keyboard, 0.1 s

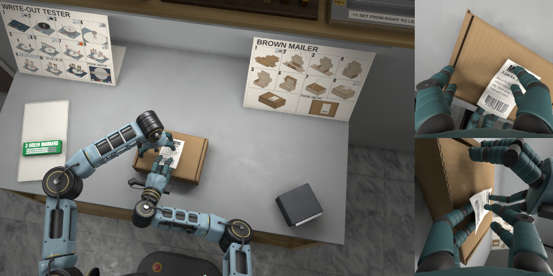R -170 1231 342, 21 46 86, 11 -89 45, 27, tips 19 -24 132, 19 20 132, -19 19 131, -19 -22 132. L -207 1248 408, -6 100 0, 97 6 25, 100, tips 18 58 131, 19 -58 131, -19 -59 131, -19 59 131. Base. Camera 2165, -2 94 33, 100 2 0

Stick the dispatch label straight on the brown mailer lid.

R> r2 s3 z23 thumb 1 -2 0 ring 0 -2 0 L> z3
